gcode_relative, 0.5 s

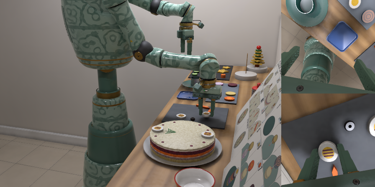R 400 -380 885, 0 0 -100, -85 53 0, 37. L 412 -11 1072, 0 0 -100, 0 -100 0, 110. Base. Camera -25 -1534 1391, 12 94 -32, 99 -14 -3

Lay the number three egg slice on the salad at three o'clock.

T1 G91 G1 X-43.6 Y-62.2 Z57.5 A-0.1 B-0.4 C2.3 S34.2
